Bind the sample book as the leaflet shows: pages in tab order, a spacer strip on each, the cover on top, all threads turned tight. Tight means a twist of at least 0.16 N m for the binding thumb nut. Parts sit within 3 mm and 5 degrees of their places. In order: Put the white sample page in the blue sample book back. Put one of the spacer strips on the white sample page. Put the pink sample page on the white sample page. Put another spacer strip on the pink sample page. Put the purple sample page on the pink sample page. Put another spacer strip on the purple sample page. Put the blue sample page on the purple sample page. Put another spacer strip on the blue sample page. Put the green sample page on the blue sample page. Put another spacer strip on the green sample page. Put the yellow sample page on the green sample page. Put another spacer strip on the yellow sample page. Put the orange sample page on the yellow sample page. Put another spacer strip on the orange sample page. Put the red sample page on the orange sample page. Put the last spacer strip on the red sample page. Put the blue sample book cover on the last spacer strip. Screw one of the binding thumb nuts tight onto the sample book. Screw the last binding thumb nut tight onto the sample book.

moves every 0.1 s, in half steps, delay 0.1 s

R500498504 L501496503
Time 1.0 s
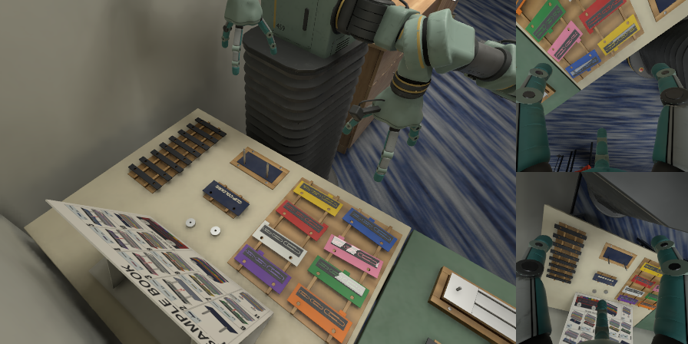C551 R491603437500600500571500429142t500418647i571541647m429541647e431566466 L567615360500600500429500571142t500582647i571459647m429459647e630580377

L499496504
L495496502500498500500
L487496499498494499500
L477496497498488499500
R499498502 L465496495498484499500
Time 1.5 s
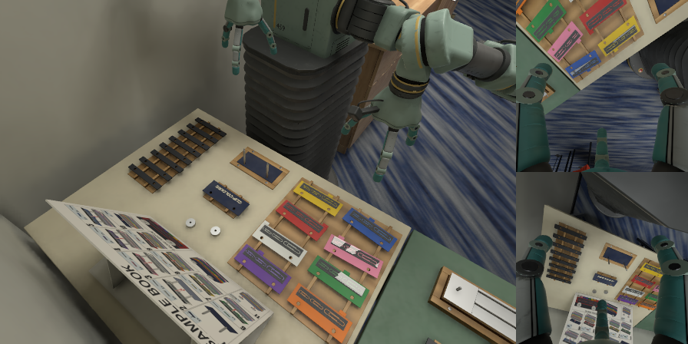C551 R491603437500600500571500430142t500418647i571541647m429541647e431566466 L565615360500600500428500569142t500582647i571459647m429459647e630579376

L455496493498478499500
L445496491498474499500
L436496492498470499500
L425496494498466499500
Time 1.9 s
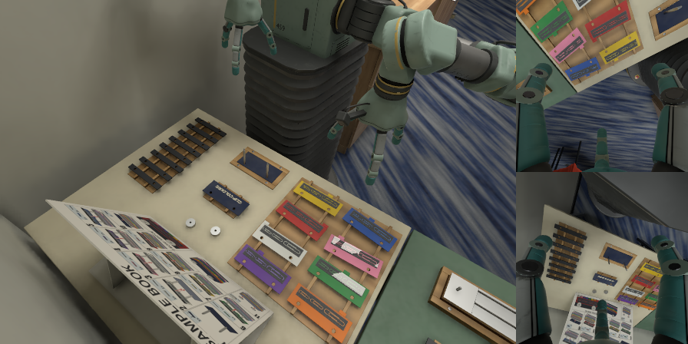C551 R491603437500600500571500430142t500418647i571541647m429541647e431566466 L557615358501600499419501559142t500582647i571459647m429459647e623578372

L415496496498462499500e422482463
L408498500497458501500e415482464
L400500503497456501500e410482466
L392504511497452501500e397486468
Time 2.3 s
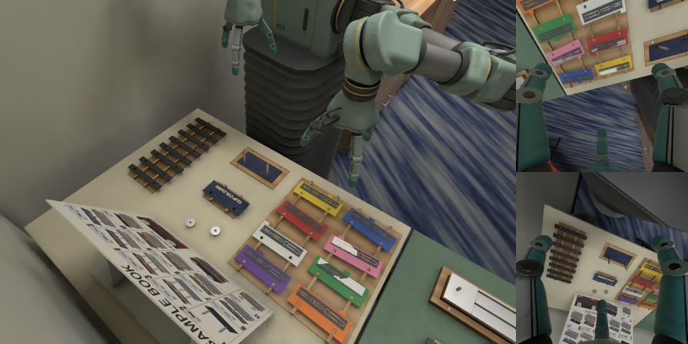C551 R491603437500600500571500429142t500418647i571541647m429541647e431566466 L543614357501600499408502538142t500582647i571459647m429459647e611575366

L386508515497450501500e389488471
L383508524497448501500e383494475
L380512530497448501500e383496481
L379512538497446503500e382496488
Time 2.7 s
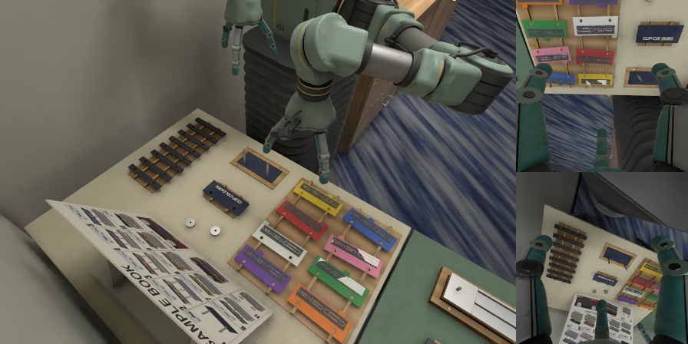C551 R491603437500600500571500429142t500418647i571541647m429541647e431566466 L523616359502600498400502509142t500582647i571459647m429459647e593573360

L381516545499446504500e382502494
L382518552499446504500e382504500
L386520558499448502500e381508507
L391520562499450502500e385508513
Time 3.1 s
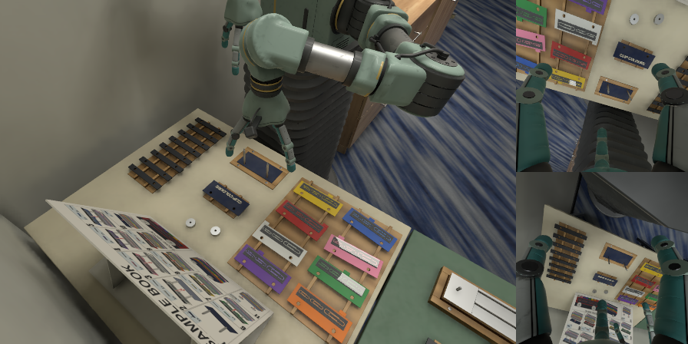C551 R491603437500600500571500429142t500418647i571541647m429541647e431566466 L502620366502600498403501477142t500582647i571459647m429459647e572572359

L398520567501452503500e392510517
L406520568500454504500e401508521
L414520569501456503500e409510524
L424518567501460503500e414512526
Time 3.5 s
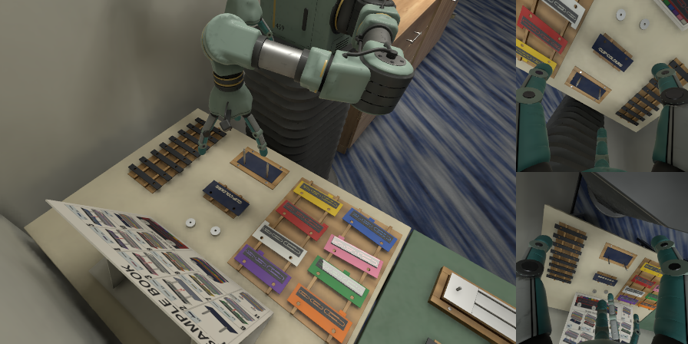C551 R491603437500600500571500429142t500418647i571541647m429541647e432566466 L484624377501600499413501450142t500582647i571459647m429459647e553573361

L434516564501464503500e422510527
L442514559501468503500e434512525
L451512552501474503500e445506524
L463510545502478501500
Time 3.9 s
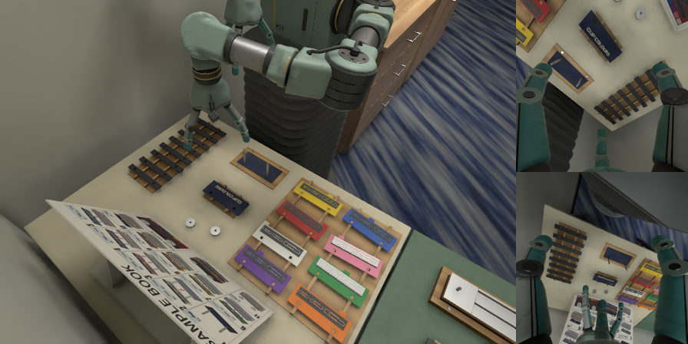C551 R491603437500600500571500430142t500418647i571541647m429541647e432566466 L472627387501600500426500433142t500582647i571459647m429459647e540575366

L473508536502484501500
L481504525502488501500
L490502515
hold
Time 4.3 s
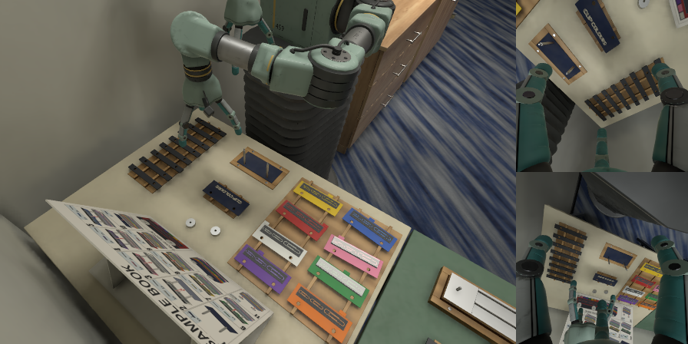C551 R491603437500600500571500430142t500418647i571541647m429541647e432566466 L467629393500600501433501426142t500582647i571459647m429459647e533576369

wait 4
L503496503
L502494505
hold
hold
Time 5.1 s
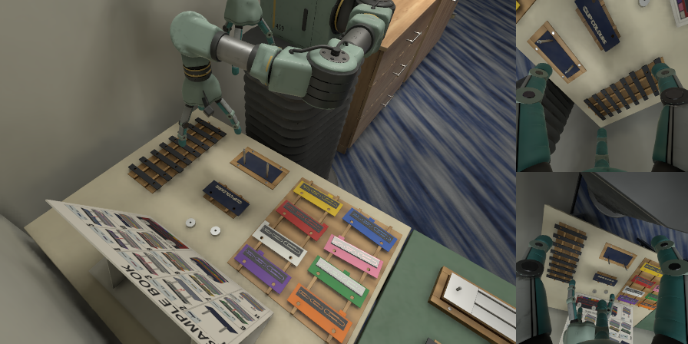C551 R491603437500600500571500430142t500418647i571541647m429541647e432566466 L467629393500600501433501426142t500582647i571459647m429459647e532576369

hold
hold
B501505501
B501514502
B503525503
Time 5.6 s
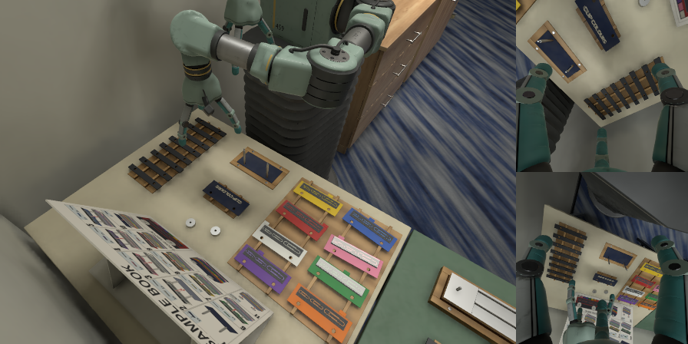C551 R491603437500600500571500430142t500418647i571541647m429541647e432566465 L467628393500600501433501426142t500582647i571459647m429459647e533576368

L509498493 B504536505
B505546507
B505553508
B506559508
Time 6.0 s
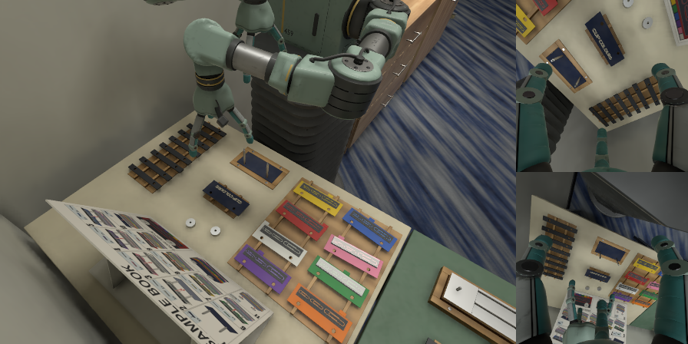C551 R500603426500600500572500431142t500418647i571541647m429541647e441566453 L477628382500600501434501425142t500582647i571459647m429459647e544576357

B506563508
B506565509
B506565509
B507563509
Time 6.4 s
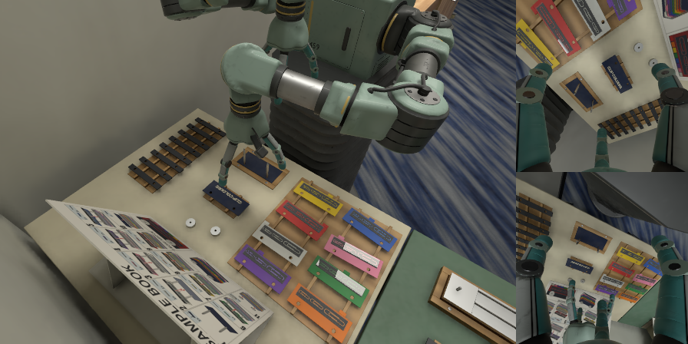C551 R519603405500600500574500432142t500418647i571541647m429541647e459566431 L497628360500600501436501423142t500582647i571459647m429459647e563576338

B506559508
B505553508
B505546506
L496496509498500499500 B504536505
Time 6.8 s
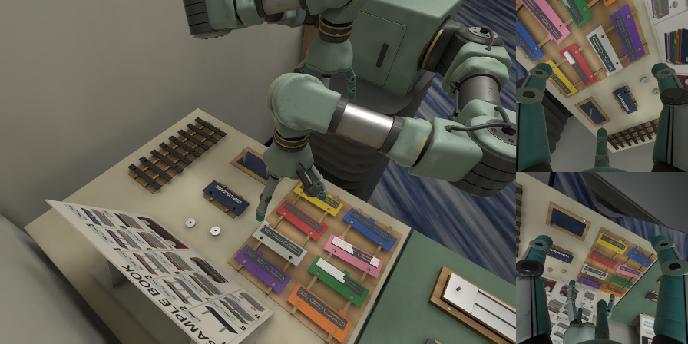C551 R537603384500600501575501434142t500418647i571541647m429541647e476566410 L516629339500600501438501422142t500582647i571459647m429459647e583576319

B503526504
B501515502
hold
hold
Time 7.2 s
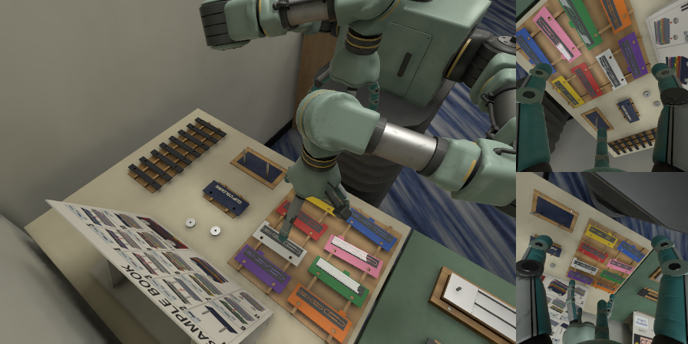C551 R546603375500600501576501435142t500418647i571541647m429541647e484566400 L525628330500600501439501421142t500582647i571459647m429459647e591576311

hold
hold
hold
hold
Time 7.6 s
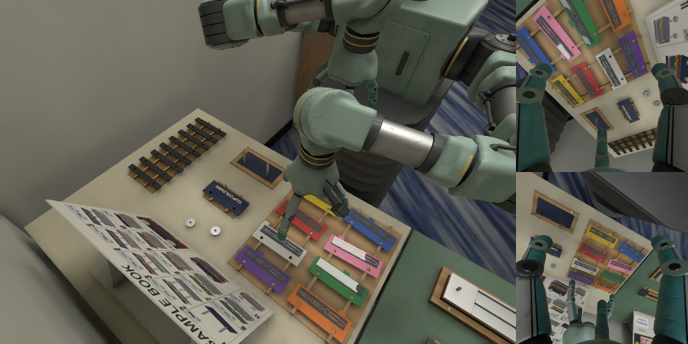C551 R545603376500600500576500435142t500418647i571541647m429541647e484566400 L525628331500600500439500421142t500582647i571459647m429459647e592576311

L504498501
hold
hold
hold
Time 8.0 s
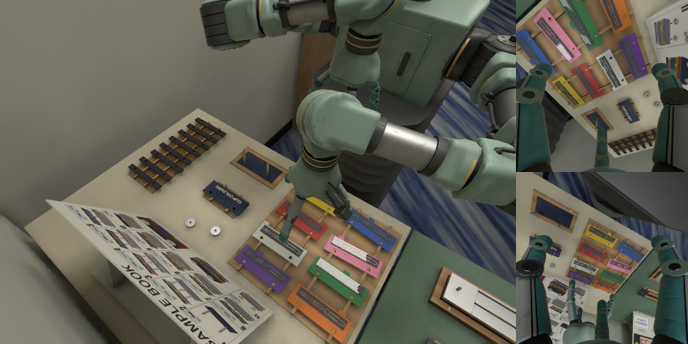C551 R546603375500600500576500435142t500418647i571541647m429541647e485566400 L525628330500600501439501421142t500582647i571459647m429459647e592576310

hold
hold
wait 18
R488502504500496500500t500507500i494496500m506496500 L501500503t500492500i493504500m507504500
R472508506500490500500t500512500i490494500m510494500 L499504504t500488500i489506500m511506500
